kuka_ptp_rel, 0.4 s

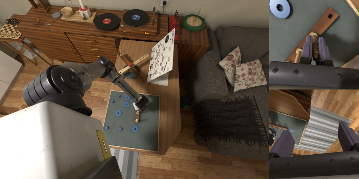R joints 89 46 -81 98 90 -98 52, 545 -252 513, 0 0 -100, 0 -100 0, 94. L joints 22 42 -74 106 27 -88 -24, 300 234 84, 0 26 -97, 100 -1 0, 11. Torso joints 543. Base. Head 66 68. Camera 183 52 908, 16 35 -92, 91 -41 0

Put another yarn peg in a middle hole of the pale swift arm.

L: PTP_REL {A1 1.59, A2 3.05, A3 1.74, A4 7.06, A5 2.83, A6 -4.87, A7 0.42}
L: GRIP(0.2)
